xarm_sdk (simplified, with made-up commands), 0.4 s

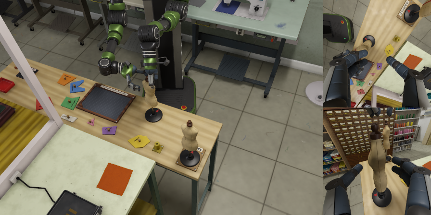R 660 -57 240, 65 74 -17, 75 -66 0, 67, tips 0 -43 146, 12 41 146, -12 41 146. L 757 12 351, 0 1 -100, 100 -1 0, 42, tips 0 30 145, 12 -29 146, -12 -29 147. Base. Camera 1709 183 1338, -62 -10 -78, -5 100 -8
right.set_servo_cartesian([660.3, -56.9, 239.9, -178.4, -80.2, 47.4])
right.set_gripper_position(450)
right.move_thumb(0.0, -42.6, 145.8)
right.move_index(11.5, 41.1, 146.5)
right.move_middle(-11.5, 41.3, 146.3)
left.set_servo_cartesian([756.6, 12.4, 350.6, -179.8, -0.4, 89.2])
left.set_gripper_position(284)
left.move_thumb(0.0, 30.1, 145.2)
left.move_index(11.5, -29.3, 146.4)
left.move_middle(-11.5, -29.0, 146.6)
base.move(0.0, 0.0, 0.0)

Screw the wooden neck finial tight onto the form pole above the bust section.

right.set_servo_cartesian([615.8, -107.8, 239.4, -178.3, -80.3, 47.4])
right.set_gripper_position(448)
right.move_thumb(0.0, -42.5, 145.9)
right.move_index(11.5, 41.4, 146.5)
right.move_middle(-11.5, 41.7, 146.3)
left.set_servo_cartesian([755.6, 11.4, 350.9, -179.9, -0.4, 89.3])
left.set_gripper_position(286)
left.move_thumb(0.0, 29.5, 145.6)
left.move_index(11.5, -28.9, 146.5)
left.move_middle(-11.5, -29.1, 146.6)
base.move(-0.1, -0.1, 0.0)
